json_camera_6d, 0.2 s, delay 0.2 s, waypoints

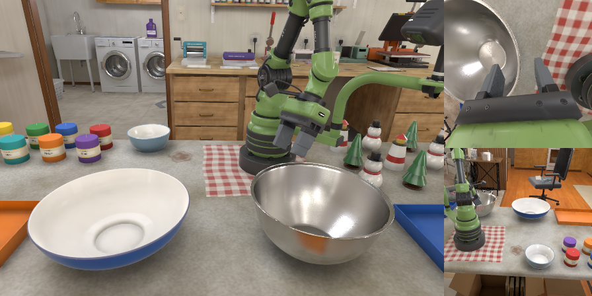R 154 -4 664, -39 91 9, -44 -27 86, 55. Camera 426, 2 -91 -40
{"arm": {"position": [0.154, -0.004, 0.664], "rotation": [-0.810, -0.297, -0.506, -0.436, -0.274, 0.858], "gripper": 0.055}}

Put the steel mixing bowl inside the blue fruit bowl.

{"arm": {"position": [0.150, 0.006, 0.665], "rotation": [-0.809, -0.298, -0.507, -0.439, -0.268, 0.857], "gripper": 0.055}}
